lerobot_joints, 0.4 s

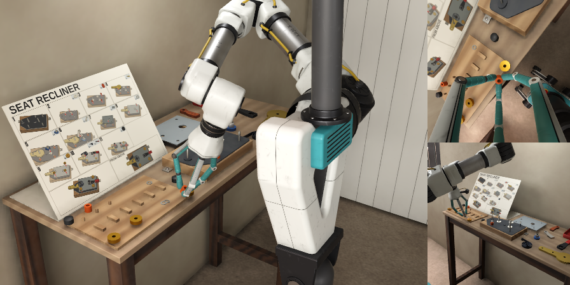R joints 124 27 -108 139 -100 76 107, 374 -45 49, 40 0 -92, -91 -9 -40, 12, tips 0 -12 199, 11 7 199, -10 6 200. Torso joints 277. Base. Camera -307 790 708, 52 -73 -44, -81 -58 1
{"j1.pos": 124.0, "j2.pos": 26.8, "j3.pos": -108.4, "j4.pos": 139.0, "j5.pos": -99.7, "j6.pos": 76.3, "j7.pos": 107.3, "grip.pos": 7, "thumb_x.pos": 0.0, "thumb_y.pos": -12.3, "thumb_z.pos": 199.2, "index_x.pos": 11.4, "index_y.pos": 7.1, "index_z.pos": 199.3, "middle_x.pos": -10.3, "middle_y.pos": 6.4, "middle_z.pos": 199.6, "t1.pos": 276.9, "forward.pos": 0.0, "left.pos": 0.0, "turn_left.pos": 0.0}

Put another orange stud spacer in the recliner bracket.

{"j1.pos": 128.5, "j2.pos": 54.1, "j3.pos": -112.9, "j4.pos": 135.7, "j5.pos": -88.0, "j6.pos": 77.0, "j7.pos": 73.8, "grip.pos": 0, "thumb_x.pos": 0.0, "thumb_y.pos": -1.8, "thumb_z.pos": 195.7, "index_x.pos": -1.1, "index_y.pos": -1.4, "index_z.pos": 193.8, "middle_x.pos": 3.7, "middle_y.pos": -3.1, "middle_z.pos": 193.1, "t1.pos": 277.2, "forward.pos": 0.0, "left.pos": -0.2, "turn_left.pos": 0.0}
